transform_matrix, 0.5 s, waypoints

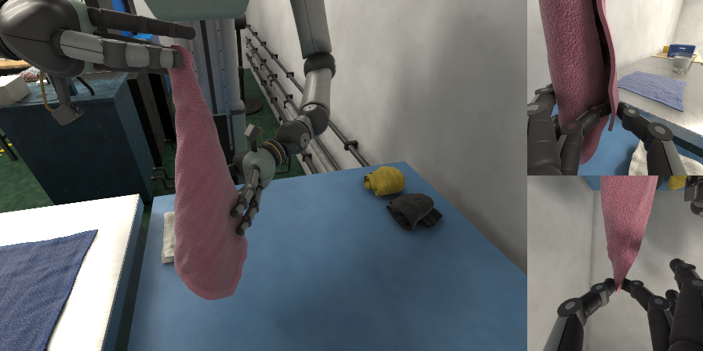R 584 -40 1300, 18 96 -20, -98 14 -17, 0, tips 0 -7 145, 23 78 145, 0 10 148, -23 78 145. L 530 -25 1040, 57 -81 -11, -82 -57 -4, 0, tips 0 8 146, 23 -78 145, 0 -9 147, -23 -78 145. Base. Camera 904 4 1378, -77 14 -62, 19 98 -2
right matrix: 0.131 -0.976 0.175 0.584 -0.225 0.143 0.964 -0.040 -0.966 -0.165 -0.201 1.300; gripper: 0.000; thumb: 0.000 -0.007 0.145; index: 0.023 0.078 0.145; middle: 0.000 0.010 0.148; ring: -0.023 0.078 0.145
left matrix: 0.033 -0.818 0.574 0.530 -0.115 -0.573 -0.811 -0.025 0.993 -0.039 -0.113 1.040; gripper: 0.000; thumb: 0.000 0.008 0.146; index: 0.023 -0.078 0.145; middle: 0.000 -0.009 0.147; ring: -0.023 -0.078 0.145
base: 0.000 0.000 0.000

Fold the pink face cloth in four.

right matrix: -0.047 -0.951 0.306 0.585 -0.222 0.308 0.925 -0.035 -0.974 -0.025 -0.225 1.291; thumb: 0.000 0.018 0.130; middle: 0.000 -0.029 0.123
left matrix: -0.028 -0.788 0.616 0.523 -0.219 -0.596 -0.772 0.003 0.975 -0.156 -0.156 1.057; thumb: 0.000 -0.018 0.130; middle: 0.000 0.029 0.123; ring: -0.023 -0.077 0.146
